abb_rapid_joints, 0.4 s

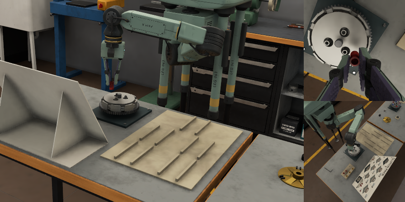R joints -50 111 71 113 63 98 -98, 624 -90 128, 1 -1 -100, 49 -87 1, 15. Torso joints 604. Base. Camera 1826 771 655, -80 -45 -38, -51 86 5
MoveAbsJ [-49.7,111.1,70.6,113.4,63.4,97.5,-98.4], vmax, fine, tool0;
g_MoveTo 14.5;
Set_torso [603.5];
Set_base [0.0,0.0,0.0];

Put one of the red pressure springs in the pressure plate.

MoveAbsJ [-52.9,110.4,70.4,116.3,63.3,97.4,-101.7], vmax, fine, tool0;
g_MoveTo 0.0;
